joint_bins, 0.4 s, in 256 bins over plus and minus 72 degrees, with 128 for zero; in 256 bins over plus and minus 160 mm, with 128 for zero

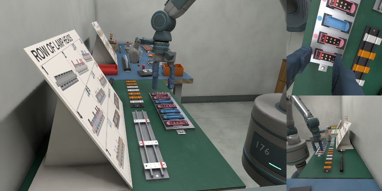R joints 47 28 110 10 41 51, 402 -359 45, 10 6 -99, 96 -28 8, 49. Torso joints 76. Base. Camera 783 357 310, -39 -85 -35, -91 40 2

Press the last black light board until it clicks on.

140 143 110 147 168 106 138 128 128 128 128
